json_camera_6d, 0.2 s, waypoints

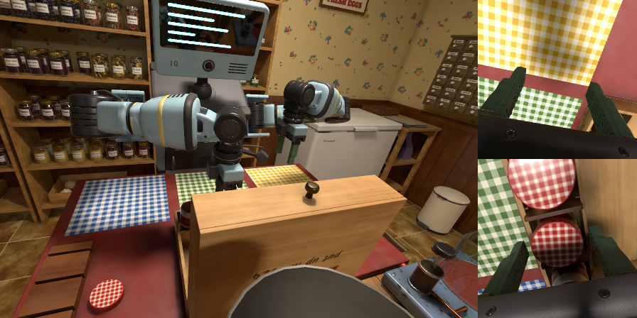R -40 107 598, -11 89 45, 33 46 -82, 70. L 157 -13 785, -12 89 45, 34 46 -82, 70. Base. Camera 468, 11 -89 -45
{"right": {"position": [-0.040, 0.107, 0.598], "rotation": [0.936, -0.061, 0.346, 0.334, 0.459, -0.823], "gripper": 0.070}, "left": {"position": [0.157, -0.013, 0.785], "rotation": [0.934, -0.053, 0.353, 0.336, 0.461, -0.821], "gripper": 0.070}, "base": [0.000, 0.000, 0.000]}

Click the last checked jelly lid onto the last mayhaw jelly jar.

{"right": {"position": [-0.039, 0.099, 0.594], "rotation": [0.936, -0.061, 0.346, 0.334, 0.459, -0.823], "gripper": 0.070}, "left": {"position": [0.157, -0.013, 0.785], "rotation": [0.934, -0.053, 0.354, 0.337, 0.464, -0.819], "gripper": 0.070}, "base": [0.000, 0.000, 0.000]}
